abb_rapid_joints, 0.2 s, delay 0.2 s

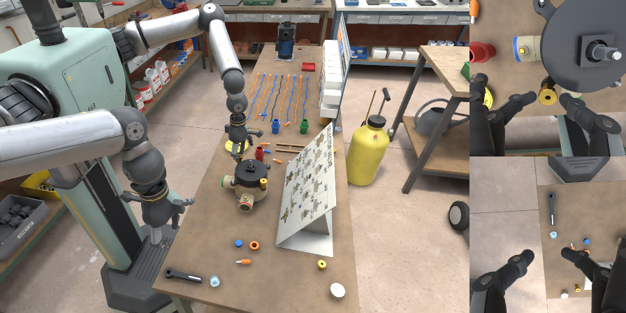R joints 123 56 -123 121 -76 13 60, 453 -299 291, 1 0 -100, -1 100 0, 36, tips 0 -28 145, 23 99 133, 0 26 147, -23 101 131. L joints 103 30 -125 102 -59 6 -119, 518 175 159, 0 -1 -100, -14 -99 1, 30, tips 0 25 145, 23 -84 142, 0 -23 146, -23 -90 140. Torso joints 819. Base. Camera 722 -619 857, -21 73 -65, 97 23 -5
T_ROB_R: MoveAbsJ [123.4,56.0,-123.4,120.9,-76.1,12.6,60.4], vmax, fine, tool0;
T_ROB_R: g_MoveTo 36.3;
T_ROB_R: Set_thumb [0.0,-27.9,144.9];
T_ROB_R: Set_index [23.0,98.7,132.6];
T_ROB_R: Set_middle [0.0,26.1,146.7];
T_ROB_R: Set_ring [-23.0,101.0,130.7];
T_ROB_L: MoveAbsJ [103.4,29.9,-125.5,101.6,-59.1,6.0,-118.5], vmax, fine, tool0;
T_ROB_L: g_MoveTo 30.0;
T_ROB_L: Set_thumb [0.0,25.0,144.6];
T_ROB_L: Set_index [23.0,-84.4,142.2];
T_ROB_L: Set_middle [0.0,-22.8,145.9];
T_ROB_L: Set_ring [-23.0,-89.6,139.6];
Set_torso [819.0];
Set_base [0.0,0.0,0.0];

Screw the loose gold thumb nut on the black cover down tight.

T_ROB_R: g_MoveTo 36.1;
T_ROB_R: Set_thumb [0.0,-27.6,144.8];
T_ROB_R: Set_index [23.0,102.8,128.6];
T_ROB_R: Set_middle [0.0,26.7,146.7];
T_ROB_R: Set_ring [-23.0,103.2,128.5];
T_ROB_L: MoveAbsJ [98.9,32.3,-118.0,101.0,-65.2,3.3,-71.0], vmax, fine, tool0;
T_ROB_L: g_MoveTo 32.1;
T_ROB_L: Set_thumb [0.0,26.0,144.6];
T_ROB_L: Set_index [23.0,-100.3,131.2];
T_ROB_L: Set_middle [0.0,-23.8,145.9];
T_ROB_L: Set_ring [-23.0,-99.1,132.2];
Set_base [0.1,0.0,0.0];
